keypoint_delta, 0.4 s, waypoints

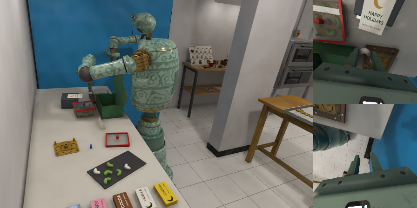R -331 496 1874, -1 100 0, -79 0 62, 31. L -431 586 1494, 0 100 -1, -34 1 94, 38. Base. Camera 715, 4 40 91, 99 -10 0

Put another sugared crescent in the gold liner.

R500500500 L517513594498499496499500506 B500501499
